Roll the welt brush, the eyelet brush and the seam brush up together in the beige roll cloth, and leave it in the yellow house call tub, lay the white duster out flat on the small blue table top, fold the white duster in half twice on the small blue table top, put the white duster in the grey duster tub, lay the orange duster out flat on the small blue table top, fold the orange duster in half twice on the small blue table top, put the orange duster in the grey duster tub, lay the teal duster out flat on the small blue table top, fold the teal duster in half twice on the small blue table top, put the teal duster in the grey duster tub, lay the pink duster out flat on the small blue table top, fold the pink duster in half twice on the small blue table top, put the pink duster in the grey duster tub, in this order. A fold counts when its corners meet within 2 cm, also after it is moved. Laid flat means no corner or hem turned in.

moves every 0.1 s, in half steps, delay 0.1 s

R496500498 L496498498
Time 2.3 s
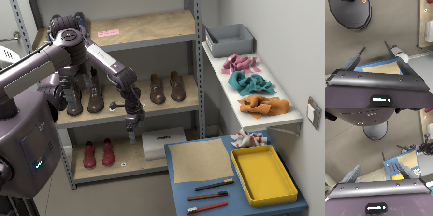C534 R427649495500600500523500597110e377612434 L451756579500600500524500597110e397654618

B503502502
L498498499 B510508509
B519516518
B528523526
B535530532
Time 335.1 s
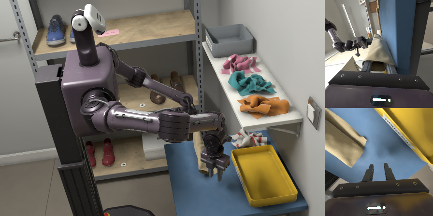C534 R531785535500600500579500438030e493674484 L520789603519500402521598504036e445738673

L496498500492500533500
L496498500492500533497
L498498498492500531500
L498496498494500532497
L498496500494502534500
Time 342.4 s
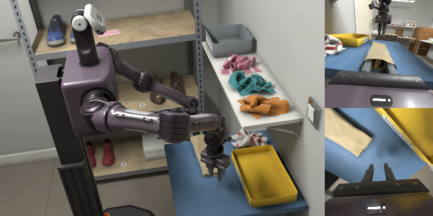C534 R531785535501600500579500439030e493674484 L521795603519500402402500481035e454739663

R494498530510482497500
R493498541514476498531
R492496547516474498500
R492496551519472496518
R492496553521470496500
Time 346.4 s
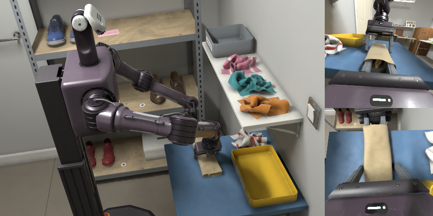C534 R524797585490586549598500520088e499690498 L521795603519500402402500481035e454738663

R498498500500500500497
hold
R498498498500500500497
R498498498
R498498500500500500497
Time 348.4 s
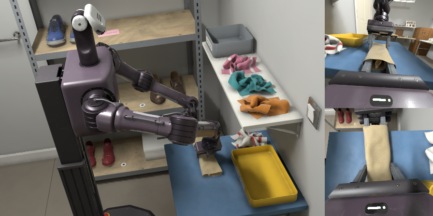C534 R524797585490586549598500520065e499690498 L521795603519500402402500481035e454738663

hold
R498498498500500500497
R498498500
R498498500500500500497
hold
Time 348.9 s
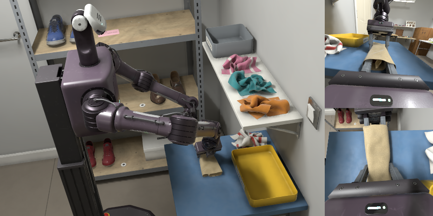C534 R524797585490586549598500520056e499690498 L521795603519500402402500481035e454738663

R498498498500500500497
hold
R498500500500500500497
hold
R498498500500500498497
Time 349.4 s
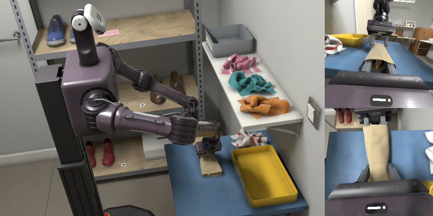C534 R524797585490587549598500520050e499690499 L520795603519500402402500481035e454738663

hold
hold
R498500498500500500497
hold
hold
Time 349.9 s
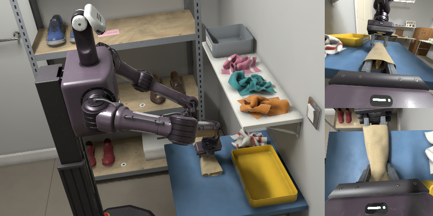C534 R524797585491587549598499520044e499690498 L521795603519500402402500481035e454738663

R498498500500500500497
hold
R498498500500500500497
hold
R498498500500500500497
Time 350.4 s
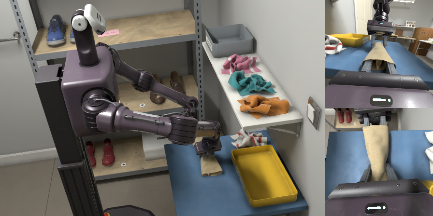C534 R524797585490587549598500520038e499690498 L520794603519500402402500481035e454738663

hold
hold
hold
hold
hold
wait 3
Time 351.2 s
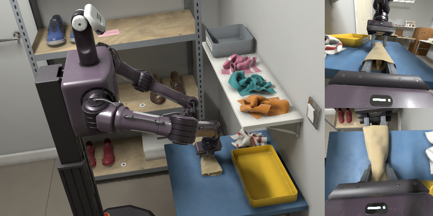C534 R524797585490587549598500520038e499690499 L520794603519500402402501481035e454738664

hold
hold
hold
L496498498500500500497
L496498498500500500497
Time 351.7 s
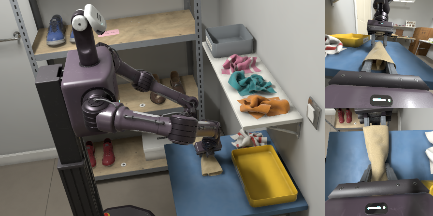C534 R524797585490587549598500520038e499690499 L520795603519500402402501481035e454738663

L496496498
hold
L496496498500500500497
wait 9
L496496498500500502508
hold
hold
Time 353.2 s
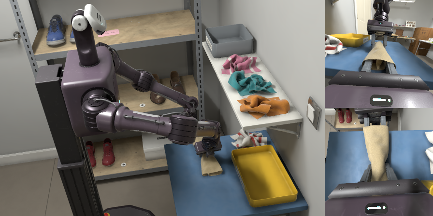C534 R524797585490587549598500520038e499690499 L520794603519500402402500481035e454739664

hold
L496498498
R498500498500502500497
R498500498500502500508 L496496500
L496496504
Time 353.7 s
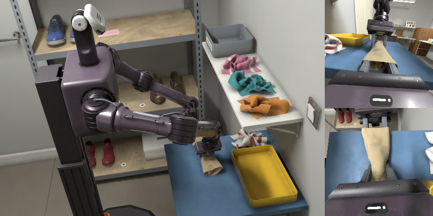C534 R524797585490587549598500520037e499690498 L520795603519500402402500481043e454738663

L493498507
L493498509
R498500498500500498497 L495496511
L494496513
L494496515
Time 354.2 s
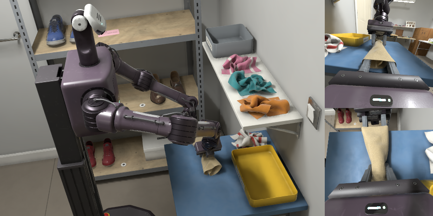C534 R524797585491587549598499520035e499690498 L520795606519500402402500481043e454737665

R498500500500500500496 L492496517
L492496519
R498498500500500500497 L491496521
L493496521
L494496519
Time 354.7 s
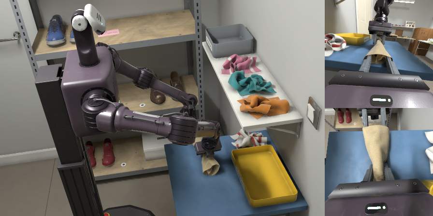C534 R524797585491587549598500520028e499690498 L518795612519500402402500481043e455735667

hold
L496498502
hold
R498498498500500500503 L496496498
hold
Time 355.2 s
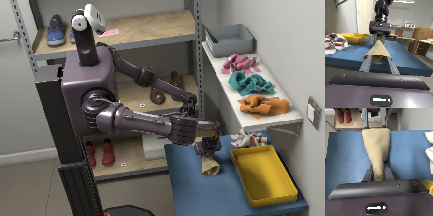C534 R524797585491587549598500520028e499690498 L518795614519500402402500481043e455734668

hold
R498498500500500500497
hold
R498498500500500500497
R498500498500500500497
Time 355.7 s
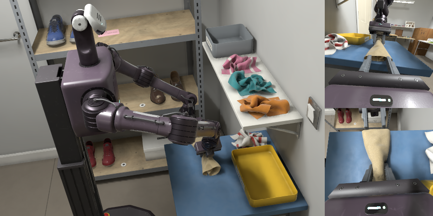C534 R524797585490587549598500520025e499690498 L518795614519500402402500481043e455735668

hold
hold
R498498500
hold
hold
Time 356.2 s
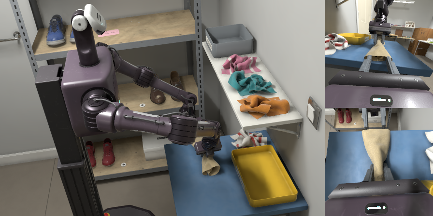C534 R524797585490587549598500520025e499690498 L518795614519500402402500481043e455735668

R498498498500500500497
R498498498500500500496
R498500500500500500508
R498502498500500500497
hold
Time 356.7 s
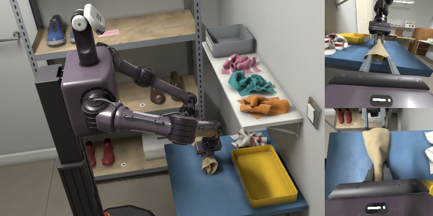C534 R524797585490587549598500520022e499689498 L518795614519500402402500481043e455735668

hold
R498500500500500500508
R498500498500500500508
hold
hold
hold
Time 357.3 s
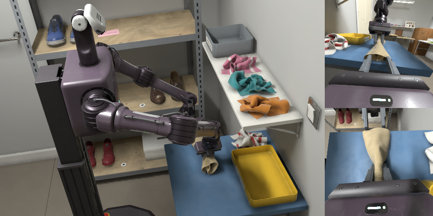C534 R524797585490586549598500520021e499690498 L518795614519500402402500481043e455735668

R498500500500500500508
hold
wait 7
R498500498
R498498498
R498496498
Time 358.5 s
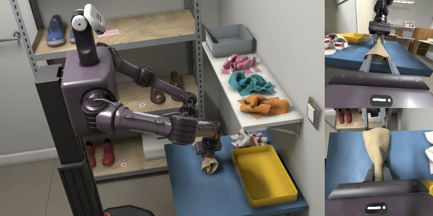C534 R524797585490586549598500520021e499690498 L518795614519500402402500481043e455735668

R498494498
R498492498
R498490498
R498488498498500498500
R498486496
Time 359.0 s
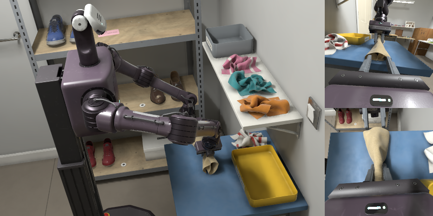C534 R524795584490587549598500520020e499688498 L518795614519500402402500481043e455735668

R499484494500500500508
R499482492
R501472488
R504464482
R504460480
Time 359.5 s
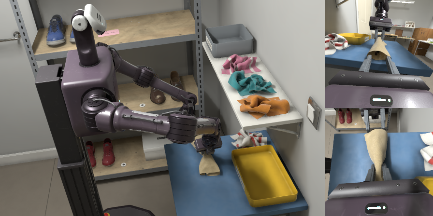C534 R525789582491587549598500519019e498684494 L518795614519500402402500481043e455735668

R502462480500500500497
R502470484
R503478490500500500497
R501488494
R498496498500500500497
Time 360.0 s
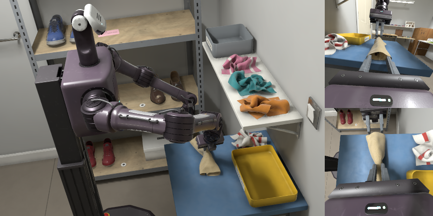C534 R526782578491587549598500519012e497680490 L518795614519500402402500481043e455735668

hold
hold
L496496516503500490500
L496496532504500480500
L499498528505500474500
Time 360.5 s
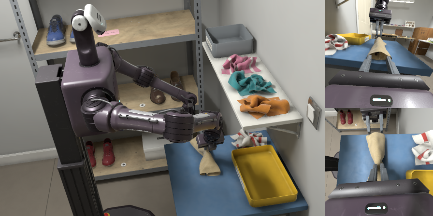C534 R526782578491587549598500519008e497680490 L518794617519500402402505481043e455733670

L503500512506500470500
L507498505506500468500
R498498498 L512500503508500467500
L514502502508500465500
L514500502506500464500
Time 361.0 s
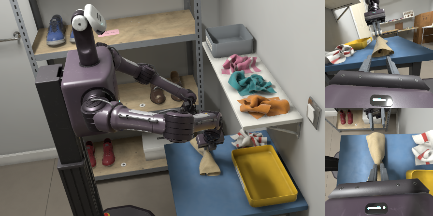C534 R526782578491587549598500519008e497680490 L521795621519500402408534482043e457731671

L516500502506500466500
L516502504508498467500
L518502504508498465500
L518500504506500464500
L518500500506500466500
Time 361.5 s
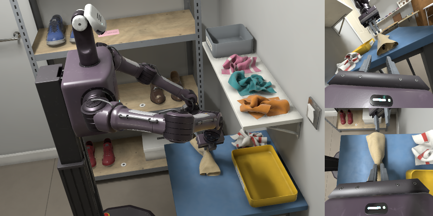C534 R526781578491587549598500519008e497680490 L526796622519500402425564485043e460731668

L518502500508500467500
L518502502508500467500
L518500502506498466500
L516500502506498468500
L512500501505500474500
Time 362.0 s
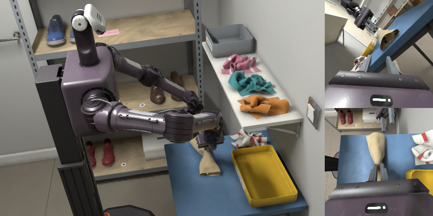C534 R526781578491587549598500519008e497680490 L532797623519500402449586490043e463732662

L508498499504500482500
L504498498503500490500
hold
hold
hold
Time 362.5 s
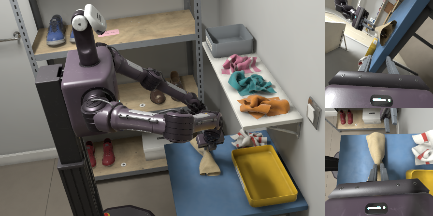C534 R526781578491587549598500519008e497680490 L534798623519500402460591492043e465732657

hold
hold
L494494497
L492492497
L492492497500500498500
hold
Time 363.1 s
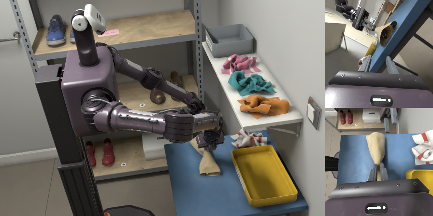C534 R526781578491587549598500519008e497680490 L534797623519500402460591492043e464732660

hold
hold
R498498498500502500503
R498498498500506502504
R496498496497510506500 L494494497500500496500
R497498492497514508505 L492494497501500494497
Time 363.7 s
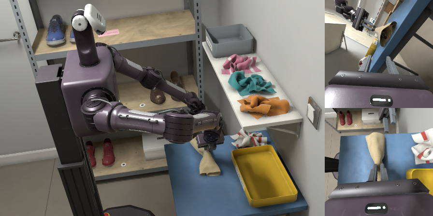C534 R526781578491587548599502515008e496680490 L534797623519500402461592493043e464732660

R497498490497520508500 L490494497501500494500
R495498489495524509500 L488492497501500494500
R495496487495526511500 L488492497503500492500
R495496487494530513503 L488492497503500490500
R496498485492532513500 L488494499501500490500
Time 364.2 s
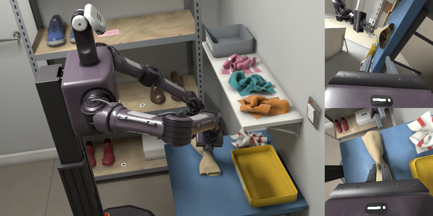C534 R526781575493588546599513491016e495681487 L532796622519500402468594494040e461731666

R496498485494532513500 L488494497501502490500
R496498485494532515500 L488494497501502490500
R496498485494534515500 L488494497503500490497
R496498485494534513500 L488494497503500490500
R494498485494532513503 L488494497501502490500
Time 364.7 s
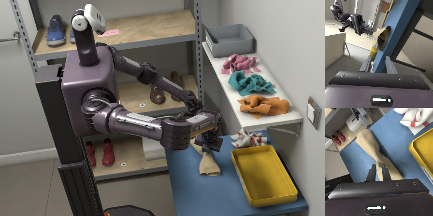C534 R525781571495590543588524460016e494683484 L529796622518500402477597496040e458730670

R494498485494532513500 L488494497501502490500
R495498487494532513504 L490494497501500490500
R496498485494532515500 L490494497501500490500
R496496485494534515505 L488494499501502490500
R496498485494534513500 L488494499503502490500
